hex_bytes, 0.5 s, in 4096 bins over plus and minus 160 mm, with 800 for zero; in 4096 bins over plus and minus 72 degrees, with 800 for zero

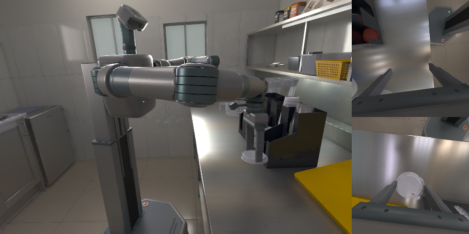R 285 378 674, 0 99 -10, 4 10 99, 93. L 239 297 1295, 0 100 0, -100 0 3, 128. Base. Camera 494, -2 30 95, 100 6 0

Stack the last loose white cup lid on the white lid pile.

6C6CC85CC8117883664977FC7FE802800800800005800800800
